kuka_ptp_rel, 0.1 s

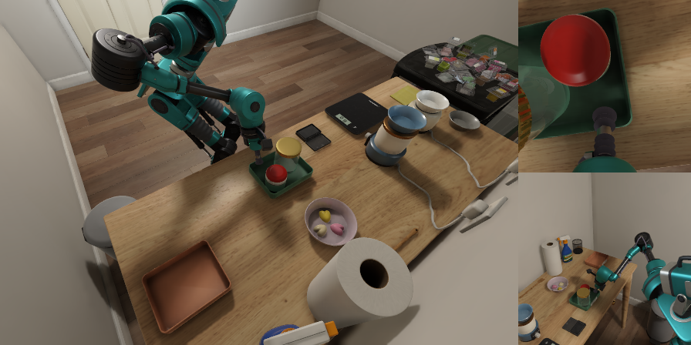R joints 73 108 -70 137 59 -60 -94, 332 -460 806, 23 -23 -94, -68 -74 2, 40. Torso joints 334. Camera 394 -907 1357, -8 60 -80, 98 18 3

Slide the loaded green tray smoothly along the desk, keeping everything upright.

; hold
